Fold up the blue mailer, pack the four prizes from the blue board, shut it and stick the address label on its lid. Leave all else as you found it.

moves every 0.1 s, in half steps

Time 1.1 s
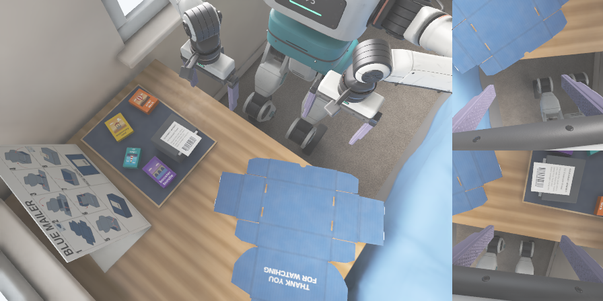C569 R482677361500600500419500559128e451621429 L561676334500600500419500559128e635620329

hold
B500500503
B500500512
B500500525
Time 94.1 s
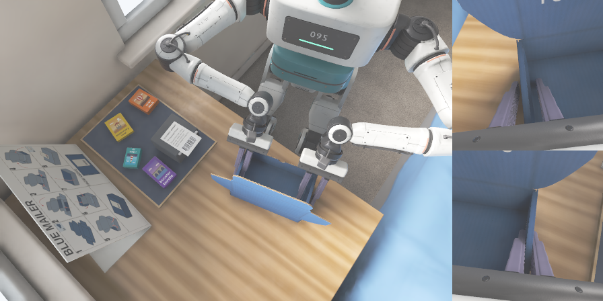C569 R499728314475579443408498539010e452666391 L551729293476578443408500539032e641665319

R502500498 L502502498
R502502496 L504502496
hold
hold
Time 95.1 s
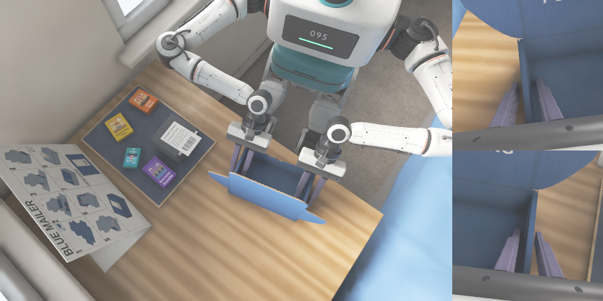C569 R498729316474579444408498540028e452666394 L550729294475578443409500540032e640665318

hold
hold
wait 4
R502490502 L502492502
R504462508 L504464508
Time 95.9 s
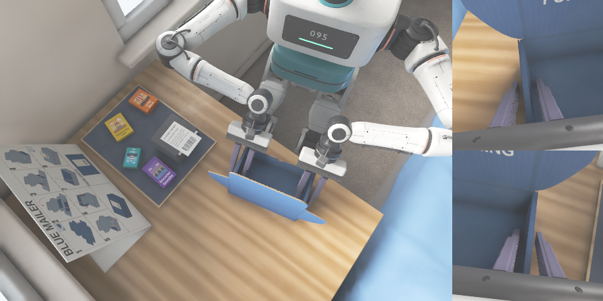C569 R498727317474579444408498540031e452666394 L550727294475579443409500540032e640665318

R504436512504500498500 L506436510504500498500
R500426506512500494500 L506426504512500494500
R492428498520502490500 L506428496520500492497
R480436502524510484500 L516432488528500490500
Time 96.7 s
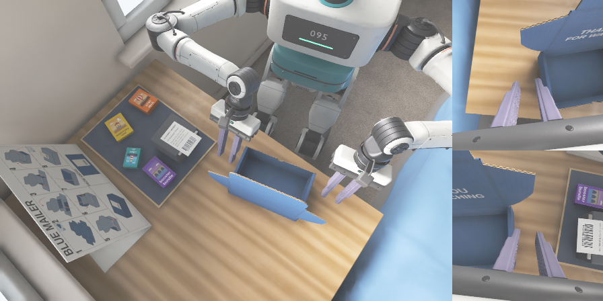C569 R489704325480592465420505560041e449653398 L566699291477594476410489543019e651652322

R465486539502536492540 L576462493524506506500
R465490535504536490523 L542480497514504502500
R462492529504536490500
R462494519502536490500
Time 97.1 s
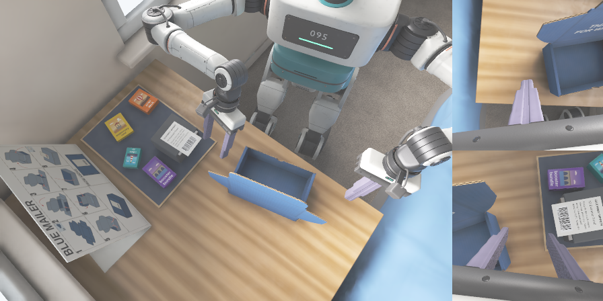C569 R482701331479594472437509578075e446652403 L574695291474595485412483544000e659652326

R462498509502534490500
R456502499504534492500 L500500498500500500500
R454504493504536492500
R456504489502536490500
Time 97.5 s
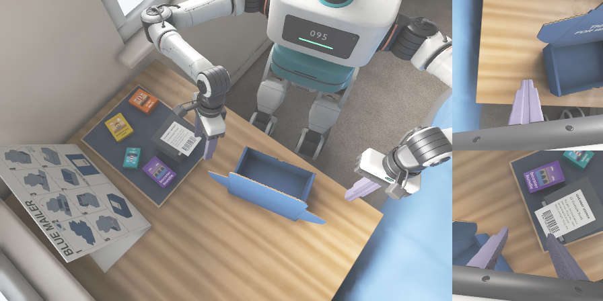C569 R471701331480596481465511593075e445653405 L574695291474595485412483543000e658652326

R454504489502534490500
R452504487502534490500
R454502487502536492500
R454502487502536492500
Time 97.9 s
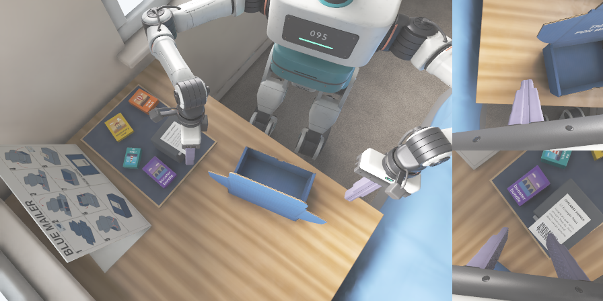C569 R461702328483598489493510599075e445654404 L574695291474595485412483543000e658652326

R454504487502534492500
R454504487502534490500
R456504487500534490500
R454504487500534492500
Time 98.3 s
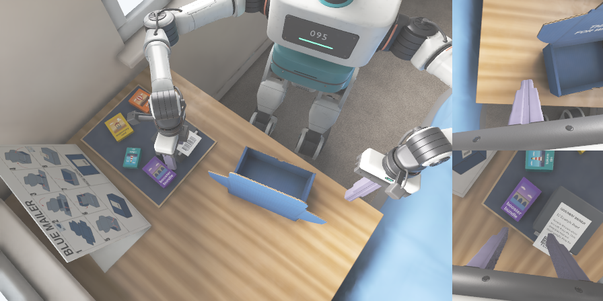C569 R451703325489599494520508598075e447654402 L574695291474595485412483543000e658652326

R454504487502536492500
R454504487502536492500
R452504487502534492500
R452506487502534492500
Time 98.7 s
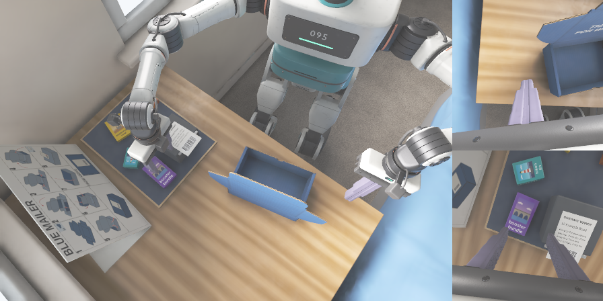C569 R440704322495600499547503588075e450654397 L574695291474595485412483543000e658652326

R456516487502534492500
R464540489500528494500
R472564490500520496500
R484580494500510498500
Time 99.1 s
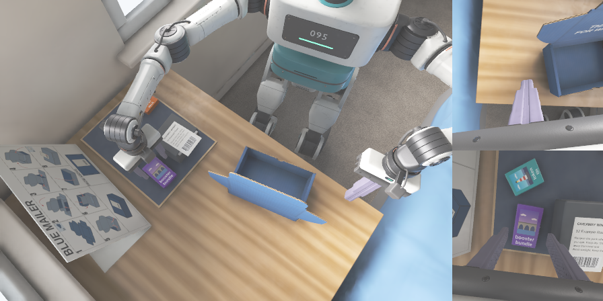C569 R433715320500600500563500578075e455656391 L574695291474595485412483543000e658652326

R496574498
R498542500
hold
hold
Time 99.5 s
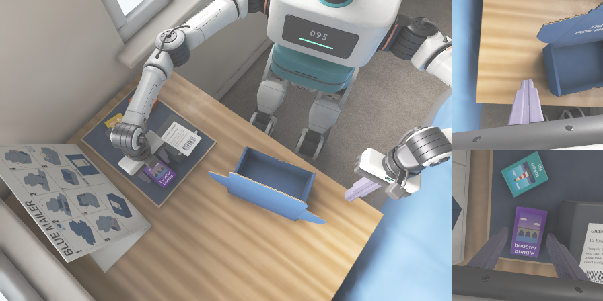C569 R433723319500600500563500578075e454661391 L574695291474595485412483543000e658652326

hold
hold
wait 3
R500508502500502500506
R500518504500504500500
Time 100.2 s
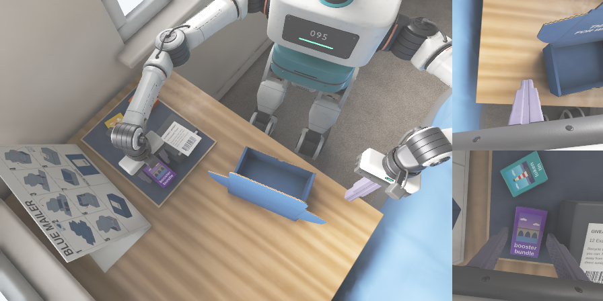C569 R433723320500600500563500577075e454662392 L574695291474595485412483543000e658652326

R498532502
R498538500
R500526500
hold
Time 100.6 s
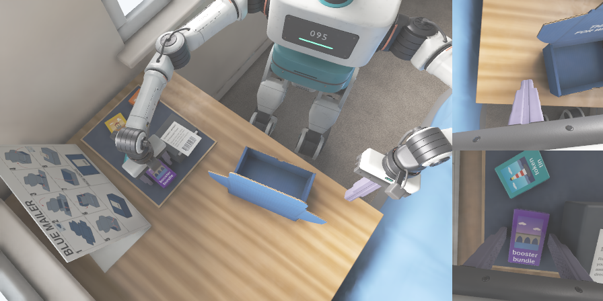C569 R433730320500600500564500577081e453665392 L574695291474595485412483543000e658652326

hold
R500500500500500500496
hold
hold
R500500500500500500496
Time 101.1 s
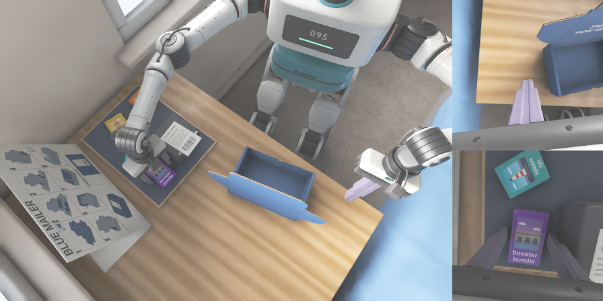C569 R433730320500600500564500577073e453665392 L574695291474595485412483543000e658652326

hold
R500500500500500500496
hold
R500500500500500500496
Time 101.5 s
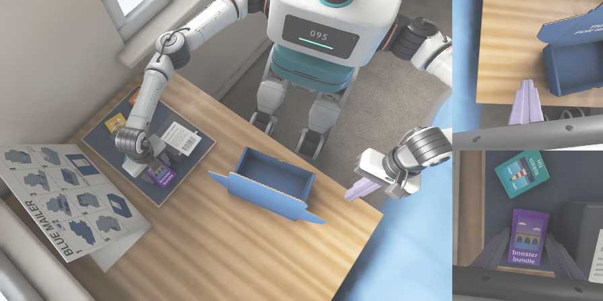C569 R433730320500600500564500577069e453665392 L574695291474595485412483543000e658652326

hold
R500500500500500500496
hold
R500500500500500500496
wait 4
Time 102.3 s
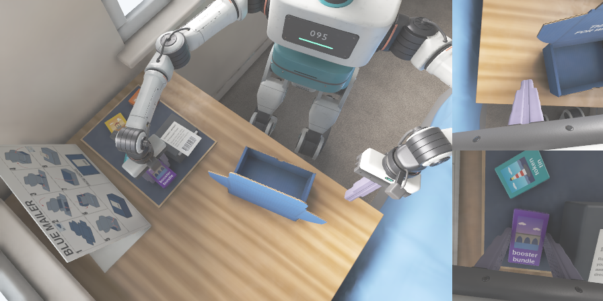C569 R433730320500600500564500577062e453665392 L574695291474595485412483543000e658652326

R500456500
R502412500
R512396504500494500500
R524410506500488500500
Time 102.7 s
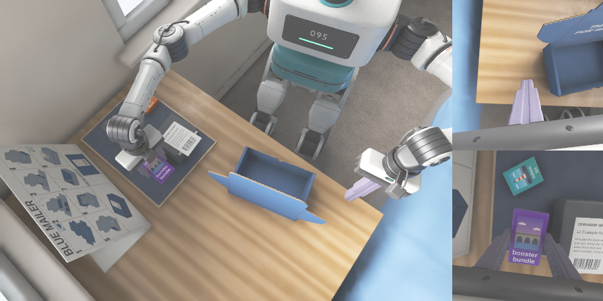C569 R434714320500600500563500578062e454658392 L574695291474595485412483543000e658652326

R542438511500478500500
R558464517502468500500
R566482519502464498500
R568490519500464498500
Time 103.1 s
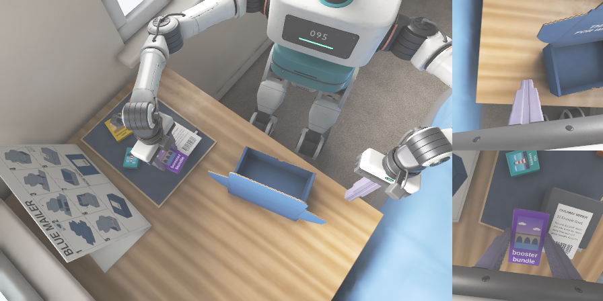C569 R447704324499600500541500591062e450654397 L574695291474595485412483543000e658652326

R566494519500466498500
R568492517502466498500
R568492517502464500500
R568492517500464500500e496490508
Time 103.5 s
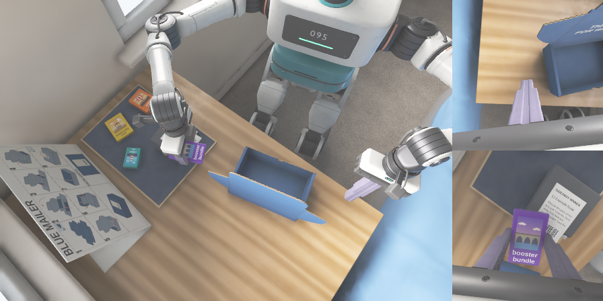C569 R462703328499600500514500599062e448655399 L574695291474595485412483543000e658652326

R566492517500466498500e498482506
R566490517502464498500e502484502
R566492513502464498500 L500502500
R564496505500464498500
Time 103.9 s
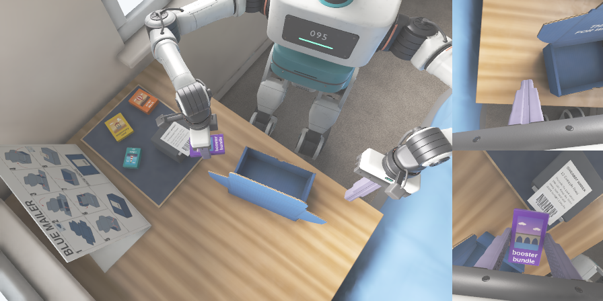C569 R475701332500600500490500600062e448652399 L574695291474596485412483543000e658652326

R564498493500466500500
R562502483500466500500
R562504473500464500500
R559506467500464498500
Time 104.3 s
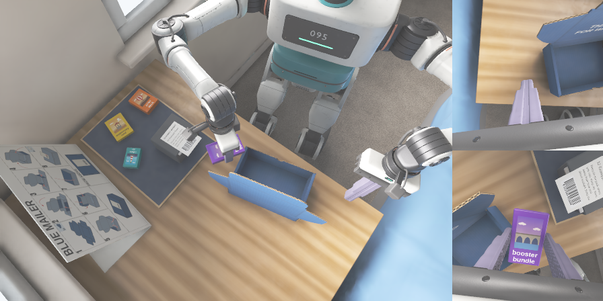C569 R491702328500600500460500592062e454652392 L574695291474596485412483543000e658652326

R559506465500466498500
R559506463500466500500
R561506463498464500500
R563506461498464500500
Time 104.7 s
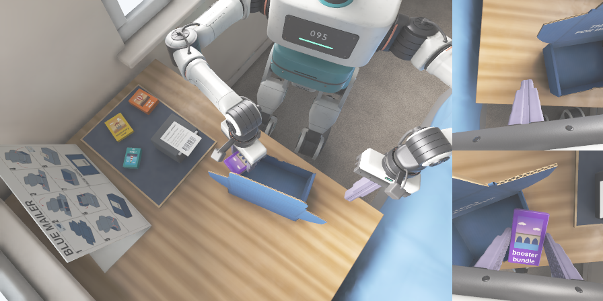C569 R505703320500600500436500577062e464652383 L574695291474596485412483543000e658652326

R567508457498466500500
R573508455500466500500
R579508453500464500500
R581508449498464500500
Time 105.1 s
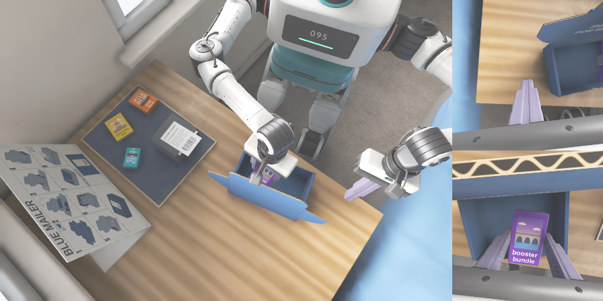C569 R520705311500600501420500560062e481651373 L574695291474596485412483543000e658652326

R581508449498464500500
R577508453498468500500
R548506471498480500500
R514502490
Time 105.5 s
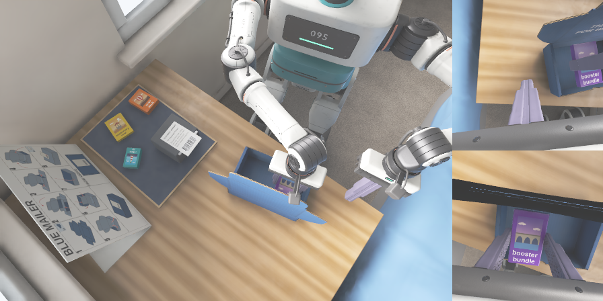C569 R535707302500600501408499540062e501651367 L574695291474595485412483543000e658652326

R498498498
hold
R500504500
R500532500
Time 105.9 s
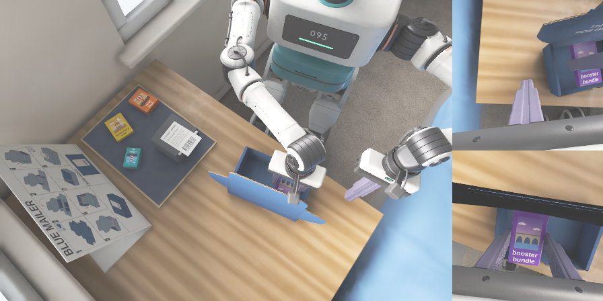C569 R535708302500600500408500540062e500651367 L574695291474595485412483543000e658652326

R500560500
R500572500
R500570500
R500560500
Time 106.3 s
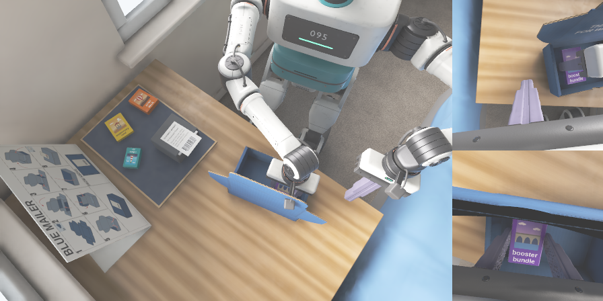C569 R535723302500600500408500540062e499659367 L574695291474595485412483543000e658652326

R500546500
R500536500
R500528500500500500512
R500516500
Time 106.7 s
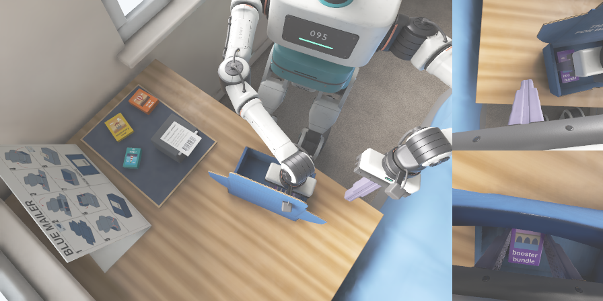C569 R535731302500600501408500540062e498663367 L574695291474595485412483543000e658652326

hold
hold
hold
hold
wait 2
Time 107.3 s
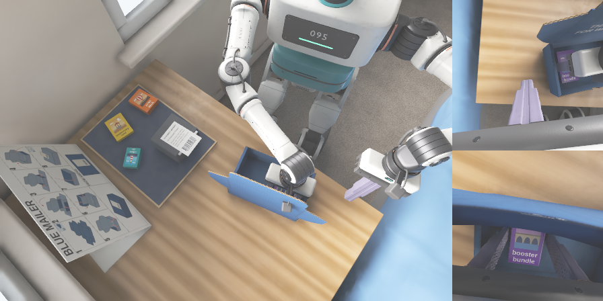C569 R535731302500600500408500540074e498664367 L574695291474595485412483543000e658652326

R500454500
R498406500
R494392504500502500500
R484402510500506500500
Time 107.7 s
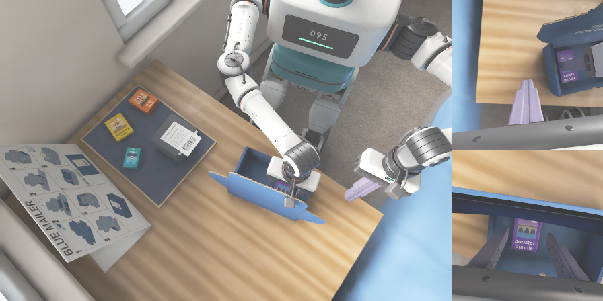C569 R535715302500600500409500540074e498655367 L574695291474595485412483543000e658652326

R454430527500516500500
R427462545500526500519
R411482554500530500500
R409490556502532500500
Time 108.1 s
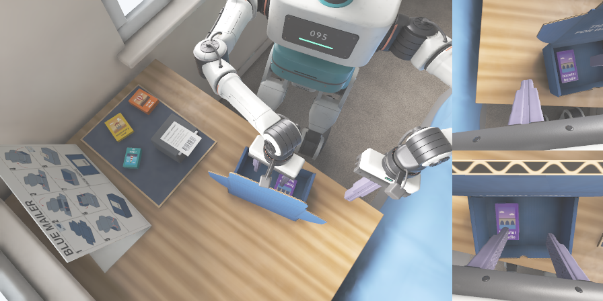C569 R520704310500600499417500556080e481651373 L574695291474595485412483544000e658652326

R411494558502534500500
R411494556502536500500
R415494554502536500500
R419494549502536500500e439492555
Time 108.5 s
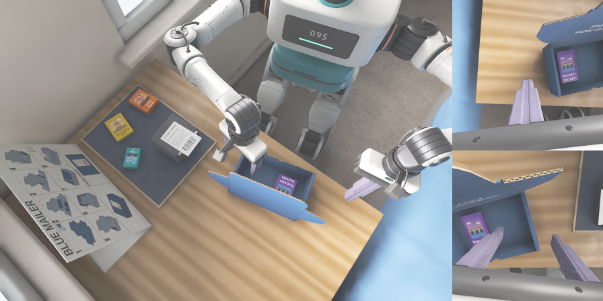C569 R503702321500600499432500574093e462651385 L574695291474595485412483544000e658652326

R419494549502538500500e443482561
R419492549502538500500e447486565
R419496545502538500500
R417498539502536500500
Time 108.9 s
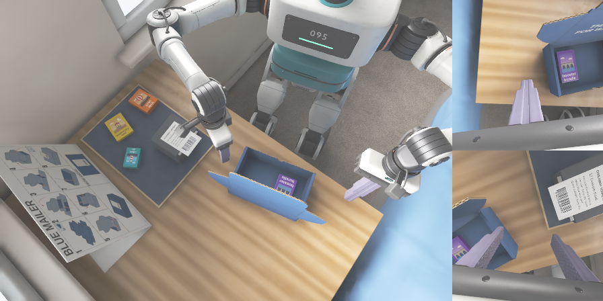C569 R482701333500600500460500592093e449649399 L574695291474595485412483544000e658652326

R413500534500536500500
R413502532500538500500
R413504532502538500500
R411506530502536500500
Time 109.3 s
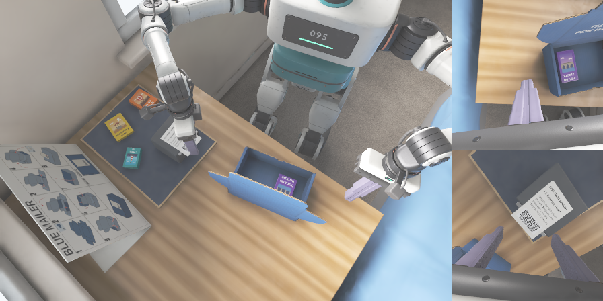C569 R462701340501600500488500599093e442651410 L574695291474595485412483543000e658652326

R411504530500536502500
R411504530500538502500
R413504530500538500500
R413504530500536500500
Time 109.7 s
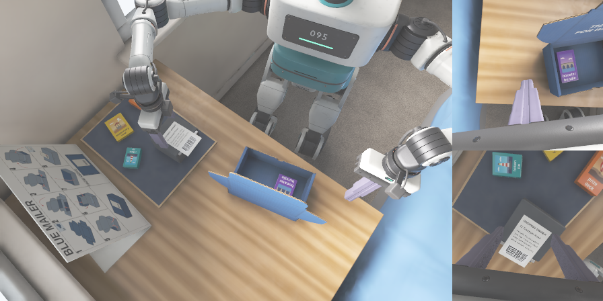C569 R442702346501600500517500599093e439652419 L574695291474595485412483543000e658652326

R411504530500536502500
R411504532500538502500
R413504530500538502500
R413504530500536500500
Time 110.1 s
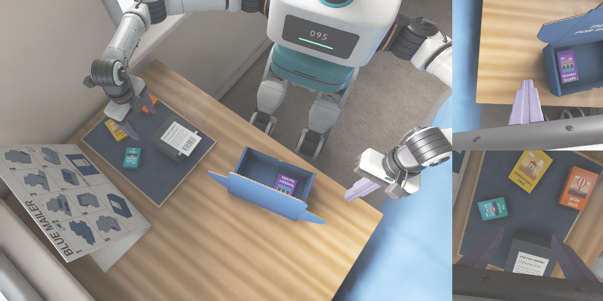C569 R422703352500600500545500589093e437653424 L574695291474595485412483543000e658652326

R413504530500536500500e500490506
R411504530500536502500e502490500
R411504530500536502500
R414514528500536502500
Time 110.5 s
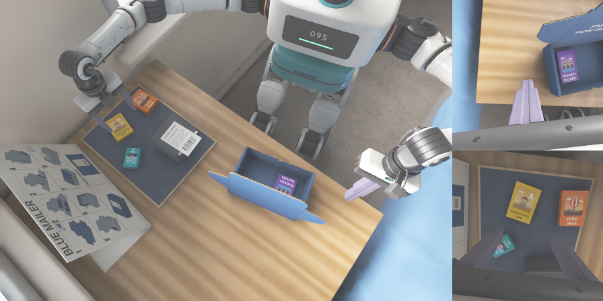C569 R402704359501600500568499573093e437652423 L574695291474595485412483543000e658653326

R434540521500528502500
R458566513500518502500
R480582504
R494580502
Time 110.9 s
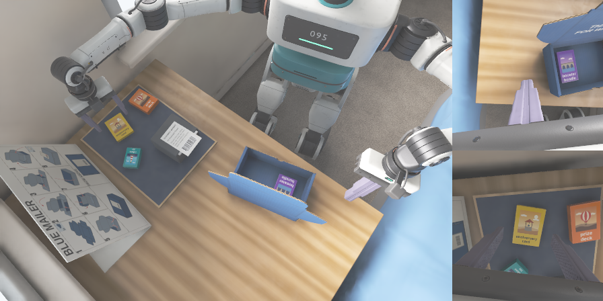C569 R392717362501600500579500562093e437657421 L574695291474595485412483543000e658652326

R500550500
hold
hold
hold
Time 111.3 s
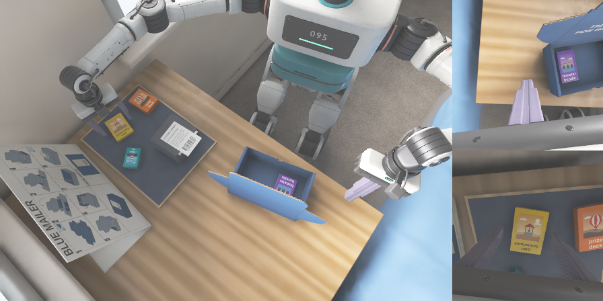C569 R392723362500600500578500562093e437660422 L574695291474595485412483543000e658652326

R500508504500502500500
R500518508
R500528506
R500532502
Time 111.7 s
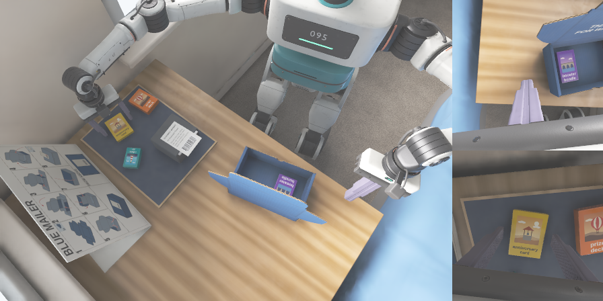C569 R392727363500600500579500561093e437661424 L574695291474595485412483543000e658653326

R500520500
hold
hold
R500500500500500500496
hold
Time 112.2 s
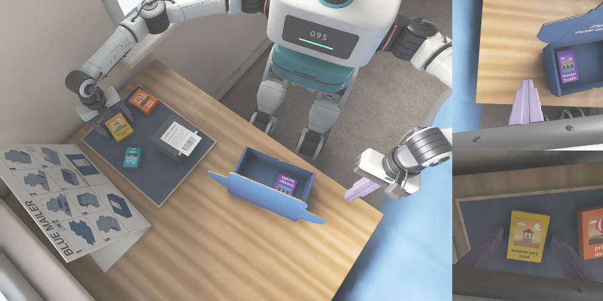C569 R392730363500600500579500561093e437662424 L574695291474595485412483543000e658653326

hold
hold
R500500500500500500496
hold
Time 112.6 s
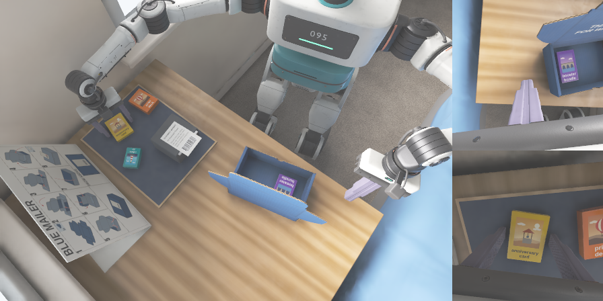C569 R392730363500600500579500561085e437662424 L574695291474595485412483543000e658652326

R500500500500500500496
hold
R500500500500500500496
hold
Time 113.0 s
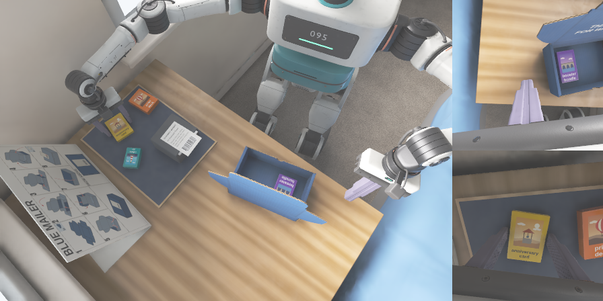C569 R392730363500600500579500561077e437662424 L574695291474595485412483543000e658652326

R500500500500500500496
hold
R500500500500500500496
hold
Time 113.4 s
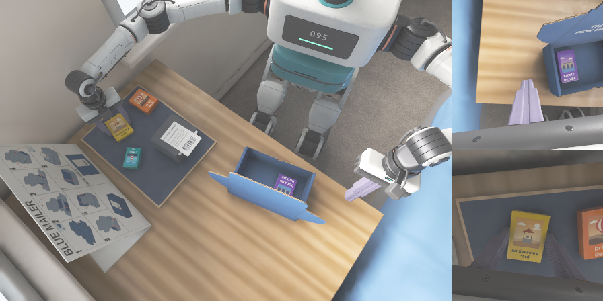C569 R392730363500600500579500561069e437662424 L574695291474595485412483543000e658652326

R500500500500500500496
hold
R500500500500500500496
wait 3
R500456500
R502412500
R512398496500494500500
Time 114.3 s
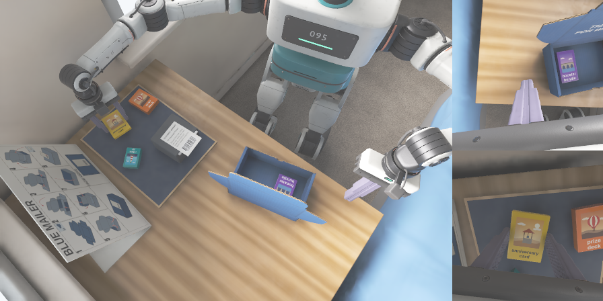C569 R392723363500600500579500561068e437658424 L574695291474596485412483543000e658652326

R524410492502488500500
R544438483502478500500
R564468477500468500500
R570488477500464500500
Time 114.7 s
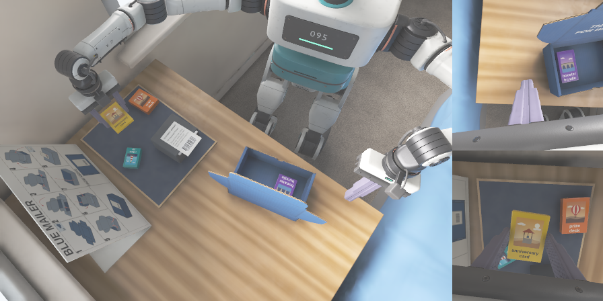C569 R401706360499600500568500574068e437653425 L574695291474595485412483543000e658653326

R570494477500464498500
R572496475500464498500
R572496475500464498500
R572494475500466498500
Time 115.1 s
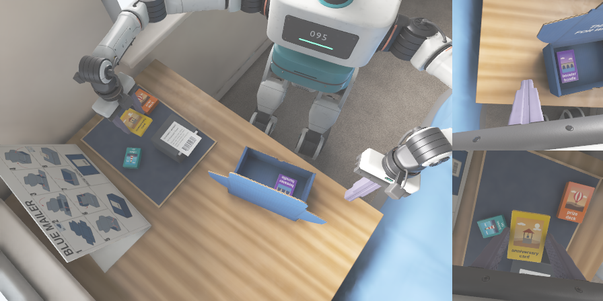C569 R415705355499600500547501588068e436654426 L574695291474596485412483543000e658652326

R570494475500466498500
R570496475500464500500e504492486
R570496475500464500500
R570494475500464498500
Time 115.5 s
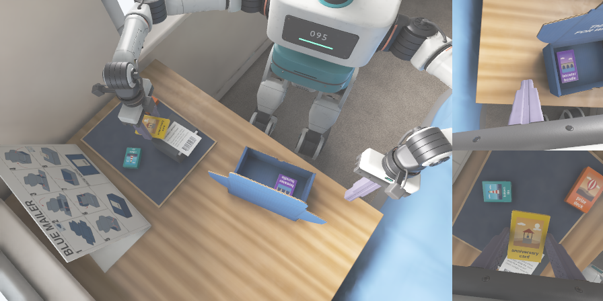C569 R433704349499600500518500598068e437652423 L574695291474595485412483543000e658652326

R572496477500464498500
R570496477500466500500
R570494475500466500500
R570494475500464498500
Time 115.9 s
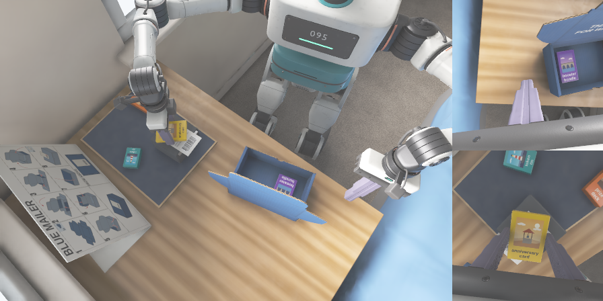C569 R447703345499600500494500600068e439652417 L574695291474596485412483543000e658652326

R570496475500464498500
R570496475500466500500
R572494475500466500500
R572494475500464500500
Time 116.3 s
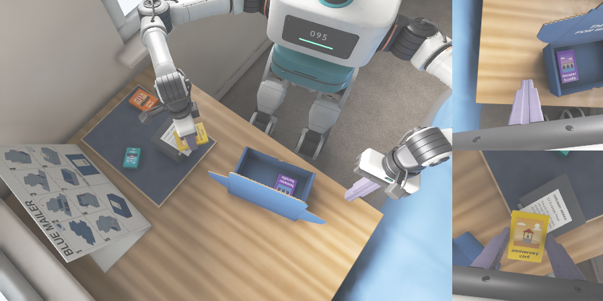C569 R465702339500600500464500593068e443651409 L574695291474596485412483543000e658652326

R570496475500464500500e521488464
R568498473500464498500
R567498471500464498500
R565504467500466500500
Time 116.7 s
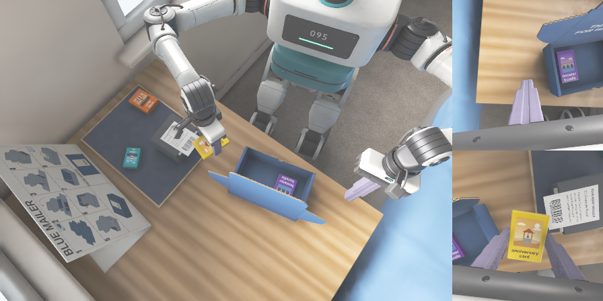C569 R480701333500600500439500579068e449649399 L574695291474596485412483543000e658652326

R563506461498466500500
R563508457498464500500
R565512455500466500500
R571514449500468500500
